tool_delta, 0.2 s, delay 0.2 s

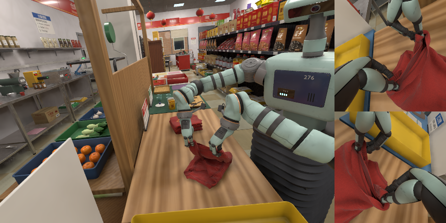R 63 393 582, 16 96 23, -24 26 -93, 0, tips 12 33 106, 19 42 106, 3 43 106. L 160 394 512, 16 96 23, 84 -25 48, 0, tips 13 -36 105, 18 -49 105, 2 -44 105. Base. Camera 1333, -4 37 93, 99 10 0

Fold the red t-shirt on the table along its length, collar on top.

R497505504501501500500t503526489i497485493m501491495 L498494503499500500500t501478490i499512495m501508496 B500500500
